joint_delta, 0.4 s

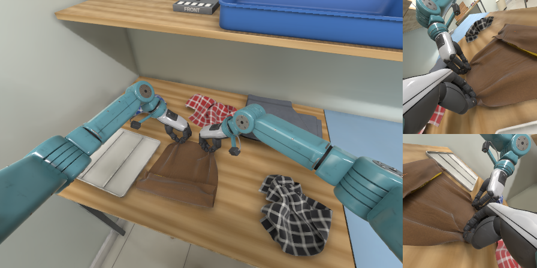R joints 68 10 -74 66 71 -51 -21, 550 41 793, 0 0 -100, 37 93 0, 0, tips 16 43 121, 21 56 123, 4 56 123. L joints 59 21 -41 56 78 -78 -72, 576 162 793, 1 0 -100, -7 100 0, 0, tips 15 -43 122, 21 -56 124, 4 -58 124. Torso joints 271. Base. Head 9 49. Camera 158 12 1323, 65 10 -75, 15 -99 0

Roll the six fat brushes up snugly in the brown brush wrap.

R501504500506499496503501t502513496i500491497m500496500 L498504500506499499503500t502487495i500510497m500503499
